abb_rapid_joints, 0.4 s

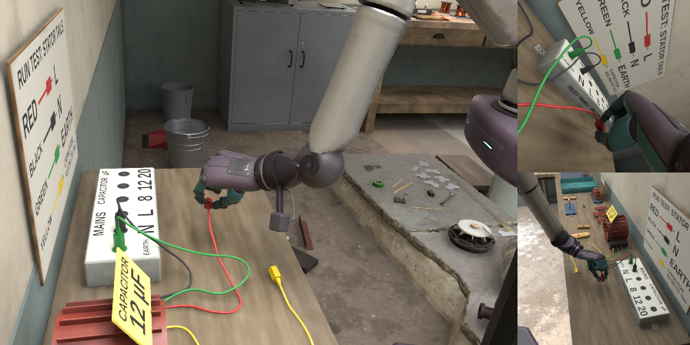R joints -23 62 5 98 55 -57 -51, 625 122 78, 38 -47 -80, 92 9 38, 5, tips 14 31 124, 16 58 125, 7 45 63, -10 42 56, -22 42 51. Torso joints 759. Camera 491 869 509, 6 -90 -44, -99 -10 7
MoveAbsJ [-23.0,62.2,5.0,98.4,55.0,-56.7,-50.8], vmax, fine, tool0;
g_MoveTo 5.2;
Set_thumb [13.9,31.5,124.2];
Set_index [15.8,58.3,125.4];
Set_middle [6.9,45.0,62.8];
Set_ring [-10.3,41.7,56.1];
Set_little [-21.9,41.9,50.8];
Set_torso [758.7];

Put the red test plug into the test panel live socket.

MoveAbsJ [-17.3,59.5,8.2,98.4,49.0,-56.1,-32.5], vmax, fine, tool0;
g_MoveTo 0.0;
Set_thumb [14.0,40.2,121.9];
Set_index [16.8,51.0,123.2];
Set_middle [6.9,45.0,62.7];
Set_ring [-10.6,41.9,56.2];
Set_little [-21.5,42.0,50.7];
